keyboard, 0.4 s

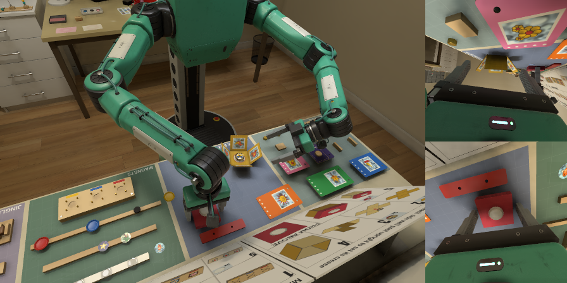R 9 603 283, -1 100 -1, -95 -1 -32, 85. L 231 566 499, -80 59 -1, -5 -8 -100, 110. Base. Camera 624, 4 74 67, 100 -5 0

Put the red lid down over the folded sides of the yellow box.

R> f3 w1 L> r1 i4 q4 j1
